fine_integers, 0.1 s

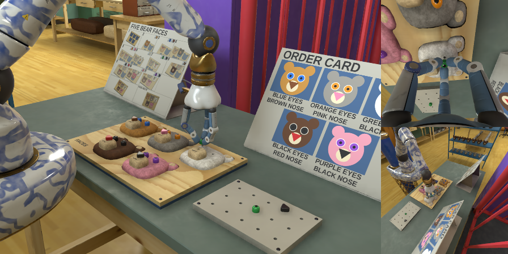R 517 -140 67, 0 0 -100, 80 -60 0, 10, tips 0 -13 146, 11 6 146, -11 6 146. Base. Camera -158 -793 488, 64 66 -38, 72 -69 0
51706,-13990,6665,28101,13967,-28,956,0,-1283,14572,1106,607,14554,-1139,605,14581,0,0,0

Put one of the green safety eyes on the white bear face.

51758,-13782,6174,28099,13971,-31,0,0,-581,14219,257,110,14105,-187,-42,14032,-5,-5,0
